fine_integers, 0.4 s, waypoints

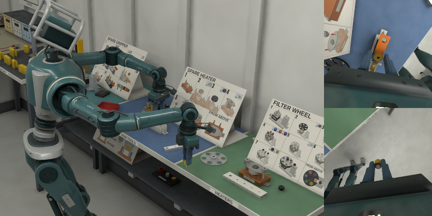R 438 -598 172, 0 0 -100, 1 -100 0, 20. L 530 -2 100, 1 2 -100, -89 -45 -2, 34. Base. Camera -252 -2197 1193, 31 85 -42, 94 -34 1
43818,-59850,17245,-31385,-135,-32,1955,52981,-165,9999,-26591,16328,-31,3436,0,0,0

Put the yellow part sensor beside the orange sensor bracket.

43811,-59854,17251,-31385,-133,-32,44,52982,-168,9997,-29149,11113,-52,36,10,24,2
